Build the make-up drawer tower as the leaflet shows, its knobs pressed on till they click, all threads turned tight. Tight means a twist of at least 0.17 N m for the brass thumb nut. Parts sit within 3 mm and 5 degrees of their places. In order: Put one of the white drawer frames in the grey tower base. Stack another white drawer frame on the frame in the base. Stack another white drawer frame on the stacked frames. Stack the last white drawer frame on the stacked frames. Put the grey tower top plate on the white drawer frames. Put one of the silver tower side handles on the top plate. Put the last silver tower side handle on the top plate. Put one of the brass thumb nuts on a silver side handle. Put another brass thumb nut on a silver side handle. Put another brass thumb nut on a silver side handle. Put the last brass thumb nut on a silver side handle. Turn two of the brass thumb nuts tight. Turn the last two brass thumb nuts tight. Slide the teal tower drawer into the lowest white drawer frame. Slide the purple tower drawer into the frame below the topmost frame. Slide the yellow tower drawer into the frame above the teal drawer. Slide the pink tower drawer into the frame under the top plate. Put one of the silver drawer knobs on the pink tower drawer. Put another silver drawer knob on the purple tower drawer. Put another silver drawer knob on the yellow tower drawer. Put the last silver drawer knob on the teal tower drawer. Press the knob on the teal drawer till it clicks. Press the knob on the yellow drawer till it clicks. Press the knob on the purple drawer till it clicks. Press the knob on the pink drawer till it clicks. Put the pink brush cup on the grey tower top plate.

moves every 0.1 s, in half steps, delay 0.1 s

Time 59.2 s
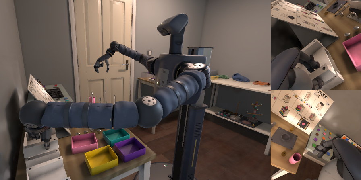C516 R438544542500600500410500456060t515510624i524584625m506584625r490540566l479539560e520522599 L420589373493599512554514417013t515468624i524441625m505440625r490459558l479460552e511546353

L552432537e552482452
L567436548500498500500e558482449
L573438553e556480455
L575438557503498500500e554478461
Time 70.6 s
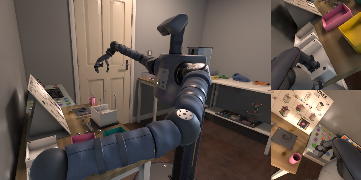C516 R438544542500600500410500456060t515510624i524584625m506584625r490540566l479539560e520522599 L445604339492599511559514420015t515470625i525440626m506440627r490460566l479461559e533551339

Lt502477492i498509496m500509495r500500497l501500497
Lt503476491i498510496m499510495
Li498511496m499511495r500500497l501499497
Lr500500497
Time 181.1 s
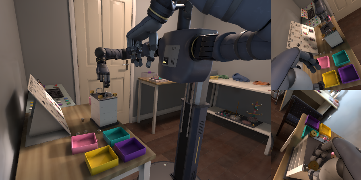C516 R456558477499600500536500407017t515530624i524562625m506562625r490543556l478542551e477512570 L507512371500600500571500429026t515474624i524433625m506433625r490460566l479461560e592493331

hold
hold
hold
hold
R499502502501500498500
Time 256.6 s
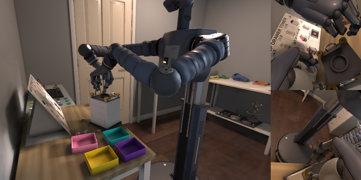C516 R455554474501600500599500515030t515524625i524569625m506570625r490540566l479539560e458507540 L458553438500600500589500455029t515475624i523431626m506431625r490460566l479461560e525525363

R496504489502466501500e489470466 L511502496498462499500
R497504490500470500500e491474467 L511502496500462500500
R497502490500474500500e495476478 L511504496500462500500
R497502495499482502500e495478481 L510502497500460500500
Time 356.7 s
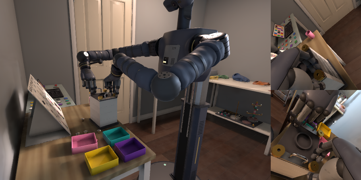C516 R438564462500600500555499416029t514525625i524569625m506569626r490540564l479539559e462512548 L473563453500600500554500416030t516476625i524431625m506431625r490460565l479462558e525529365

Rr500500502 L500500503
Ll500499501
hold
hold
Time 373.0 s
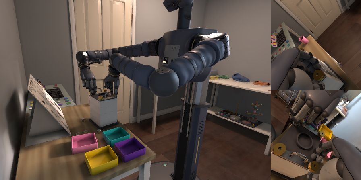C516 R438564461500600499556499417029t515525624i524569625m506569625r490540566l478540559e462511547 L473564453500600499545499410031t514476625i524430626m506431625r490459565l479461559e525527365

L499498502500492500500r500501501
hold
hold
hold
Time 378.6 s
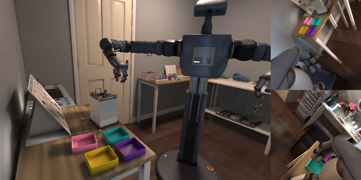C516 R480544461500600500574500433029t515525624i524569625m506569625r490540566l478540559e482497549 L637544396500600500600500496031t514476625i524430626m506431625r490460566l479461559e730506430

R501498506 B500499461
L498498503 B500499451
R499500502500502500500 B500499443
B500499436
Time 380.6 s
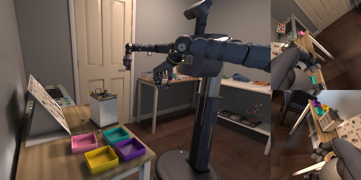C516 R489544591500600500493500400029t515525624i524569625m506569625r490540566l478540559e559496644 L535544428500600500558500419031t514476625i524430626m506431625r490460566l479461559e620506376

R498500496500498500500 L501500496
L502500497
hold
hold
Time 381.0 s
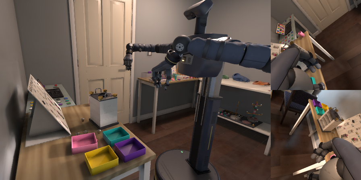C516 R489544592500600500492500400029t515525624i524569625m506569625r490540566l478540559e561497645 L535544429500600500558500419031t514476625i524430626m506431625r490460566l479461559e618506376

B500500500
L497504500500496500500
L493510499500492503500t501495500i500505500m500504500
L485518496500484503500t501494500i500506500m500505500
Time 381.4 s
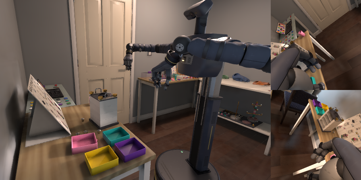C516 R489544592500600500492500400029t515525624i524569625m506569625r490540566l478540559e561497645 L535545429500600500560500420030t515476625i524430626m506431625r490460566l479461559e618506376

L478526495502476504500t500494500i499506500m500505500
L471534495502468507500t500496499i499502499m500501499
L468540495501464508500t501489497i499506498m500505498r500500498l500500499
L468542495499462507500t500497499i500502500m500502500r500500499l500499500
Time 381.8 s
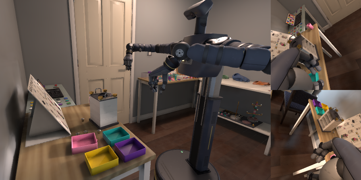C516 R489544592500600500492500400029t515525624i524569625m506569625r490540566l478540559e561497645 L529551428496600501574503433018t515469624i523437625m506436625r490460566l479461559e619507376

L467540494499462507500t501491498i500505499m500505499r500500498l500499499
L467540494501462508500t501488496i499506498m500506498r500500497l500500497
L465540495501462508500t499505502i500498501m500499501r500500501l500500501
L467542497501462508500
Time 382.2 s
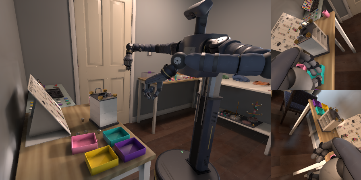C516 R489544592500600500492500400029t515525624i524569625m506569625r490540566l478540559e561497645 L522560426491600500589508456000t516457621i523443623m506442623r490460563l479461557e618510376

L467542494501462508500t499511503r500500502l500500502
L467540494501462508500r500500501
L467540494501462508500
L465540495501462508500
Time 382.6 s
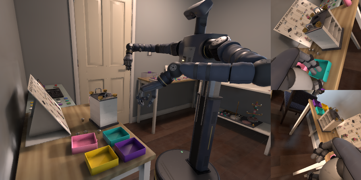C516 R489544592500600500492500400029t515525624i524569625m506569625r490540566l478540559e561497645 L515568425486599498597513482015t515468624i523438626m506438625r490460566l478461559e613517378

L465542495501462506500
L465542495501462506500
L467540494499462507500
L467540494501462508500
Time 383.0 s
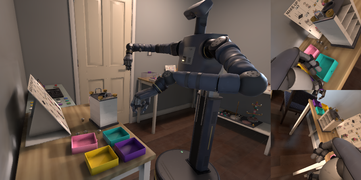C516 R489544592500600500492500400029t515525624i524569625m506569625r490540566l478540559e561497645 L507577424483598494598518509016t515469624i523438626m506438625r490460566l478461559e607528382

L467540494501462508500e465550534
L467542497499462507500e463548537
L467540497499464507500
L470538496501468506500
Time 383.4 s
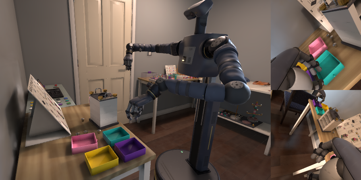C516 R489544592500600500492500400029t515525624i524569625m506569625r490540566l478540559e561496645 L500586423480597490590523536016t515469624i523438626m506438625r490460566l478461559e600539389

L474532497501472506500
L481520498499480504500
L490512497500486503500
L496506499
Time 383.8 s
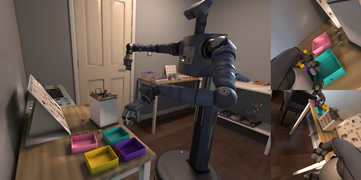C516 R489544592500600500492500400029t515525624i524569625m506569625r490540566l478540559e561496645 L495592422479597486582525552016t515469624i523438626m506438625r490460566l478461559e594547397

hold
hold
hold
L498512496
L496526492
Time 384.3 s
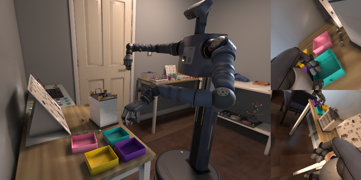C516 R489544592500600500492500400029t515525624i524569625m506569625r490540566l478540559e561496645 L494592422478597486581526553016t515469624i523438626m506438625r490460566l478461559e593548398

L495540491
L496546489
L496540489
L496530492
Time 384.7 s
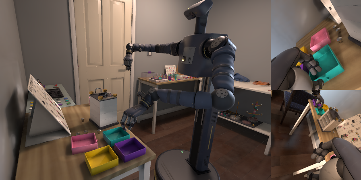C516 R489544592500600500492500400029t515525624i524569625m506569625r490540566l478540559e561496645 L493600420479597486581525553016t515469624i523438626m506438625r490460566l478461559e594550400

L497518495
L497512498
Le497498498
hold
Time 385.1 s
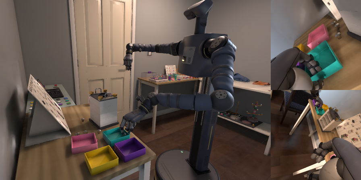C516 R489544592500600500492500400029t515525624i524569625m506569625r490540566l478540559e561496645 L493605419479597486581526553016t515469624i523438626m506438625r490460566l478461559e594552401

L501498498
Lt500496500i500505500m500504500
Lt500495500i500506500m500505500
Lt500495500i500506500m500505500
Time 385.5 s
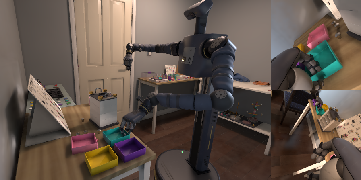C516 R489544592500600500492500400029t515525624i524569625m506569625r490540566l478540559e561497645 L493605419478597486581526553014t515468624i523439626m506438625r490460566l478461559e594551400

Lt500496500i500507500m500505500
Lt500496500i500506500m500505500
Lt500496500i500505499m500506500
Lt500499500m500501500
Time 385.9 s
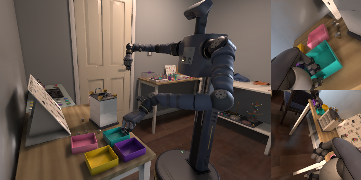C516 R489544592500600500492500400029t515525624i524569625m506569625r490540566l478540559e561497645 L493605419478597486581526553002t515463624i524446626m506445626r490460566l478461559e594551400

Lt500493498i499506498m500502498r500500499
Lt501486494i498508497m499505496r500500497l501500497
Lt502483493i497510496m499507496
Lr500500497
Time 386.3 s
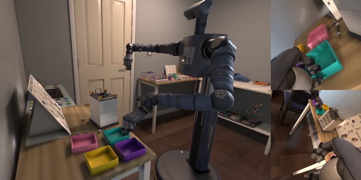C516 R489544592500600500492500400029t515525624i524569625m506569625r490540566l478540559e561497645 L493605419479597486581526553000t515461624i524448626m506446625r490460565l478461559e594551400

L500498500t502483494i498510496m500508496r500500497l501499498
L500490500l501499498
L500476500r500500497l500500498
L503458502r500500497l500500498
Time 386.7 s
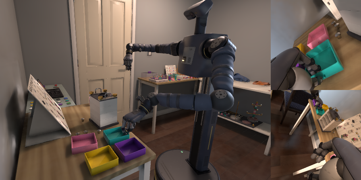C516 R489544592500600500492500400029t515525624i524569625m506569625r490540566l478540559e561497645 L493604419479597486581525553000t515461624i525449626m507447625r490460561l479460555e594551400

L511448509
L531458525499498502500t503483494r500499498l500499498
L552476544e517502495
L568494559500498500500e523512503
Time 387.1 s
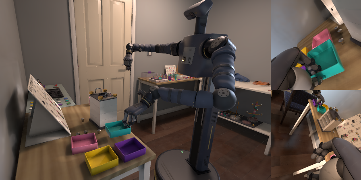C516 R489544592500600500492500400029t515525624i524569625m506569625r490540566l478540559e561497645 L496595421478597486580526554000t515461624i525449626m507447625r490460558l479460553e595549398

L576502566500496500500r500499499l500499498e525520510
L579508571e525524517
L576508571500496500500e522526520
L566508568t503483493r499499499
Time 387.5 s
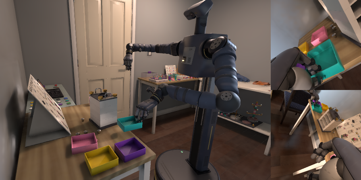C516 R489544592500600500492500400029t515525624i524569625m506569625r490540566l478540559e561497645 L511595435478596485579526555000t515461624i525449626m507447625r490459557l478458551e601553399

L553508568500496497500
L530508568
L506508569500498500500
L479506568500496500500e457532557
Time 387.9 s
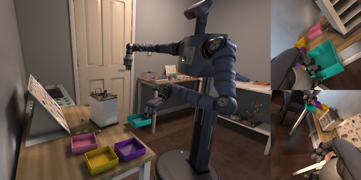C516 R489544592500600500492500400029t515525624i524569625m506569625r490540566l478540559e561496645 L523597449479597485578526557000t515461624i525449626m507447625r490458556l478458551e602560407

L458506569e443526565
L436506567500498500500e434520570
L425508568500498500500e432514576
L421506567500496500500e429506579
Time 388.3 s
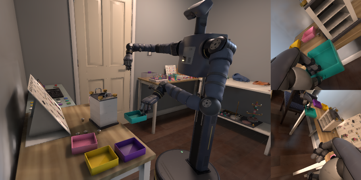C516 R489544592500600500492500400029t515525624i524569625m506569625r490540566l478540559e561497645 L515598464480597484577526559000t515461624i525449626m507446625r490458556l478458551e591566420

L422504566e433498577
L430504559e442494569
L441504548502498501500t504483493i496510496r500499499e454492558
L459502532
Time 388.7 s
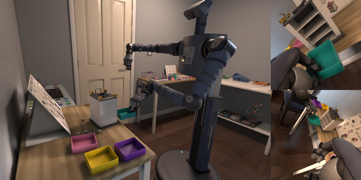C516 R489544592500600500492500400029t515525624i524569625m506569625r490540566l478540559e561496645 L498600478480597483575526560000t515461624i525449626m507446625r490458556l478458551e577566437

L475500521
L490500510
hold
hold
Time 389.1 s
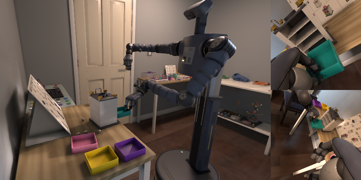C516 R489544592500600500492500400029t515525624i524569625m506569625r490540566l478540559e561497645 L492600483480597484575525561000t516461624i525449626m507447625r490457556l478458550e572565443

hold
hold
L500500497499498502500
L498500496
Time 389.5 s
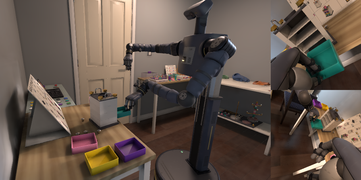C516 R489544592500600500492500400029t515525624i524569625m506569625r490540566l478540559e561497645 L492600483480597484575526561000t516461624i525449626m507447625r490457556l478458550e572565443

L496498492502496501500
L494498488502492501500
L491498485502492501500
L488498486502492501500
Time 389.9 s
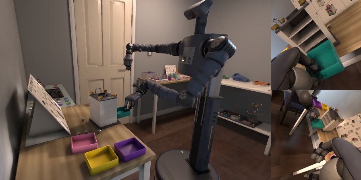C516 R489544592500600500492500400029t515525624i524569625m506569625r490540566l478540559e561497645 L491600481480597483572526564000t516461624i525449626m507447625r490457556l478458550e572565443

L486498486
L486498486
L489498488
L491500493t505483493
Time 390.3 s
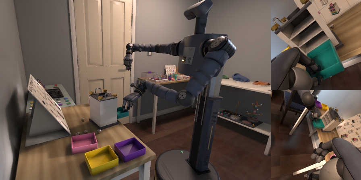C516 R489544592500600500492500400029t515525624i524569625m506569625r490540566l478540559e561497645 L488600478480597483570526567000t516461624i525449626m507447625r490457556l478458550e571564443

hold
hold
hold
L492500494
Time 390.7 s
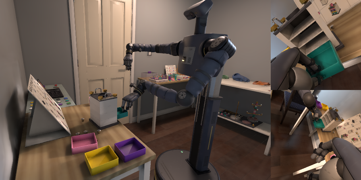C516 R489544592500600500492500400029t515525624i524569625m506569625r490540566l478540559e561497645 L487600477480597483570526567000t516461624i525449626m507447625r490457556l478458550e571563443

L483500486
L469500475
L460502470
L464500474
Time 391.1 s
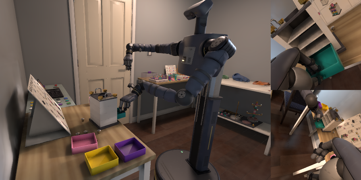C516 R489544592500600500492500400029t515525624i524569625m506569625r490540566l478540559e561497645 L482600474480597483570526567000t516461624i525449626m507447625r490457556l478458550e569562443

L475500483t504487495i497508497m499506497
Lt501495499i499503499m499502499
L497500498t500501500i500499500m500499500
Lt500502500i500498500m500498500
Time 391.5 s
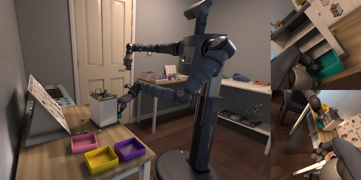C516 R489544592500600500492500400029t515525624i524569625m506569625r490540566l478540559e561497645 L478600471480597483570526567000t516462624i525448626m507446625r490457556l478458550e567561442

Lt500503500i500495501m501497500
Lt500504500i501494501m500496500
Lt500506500i500490500m500494500r500502504l500501504
Lt500503500r500501503l500501503
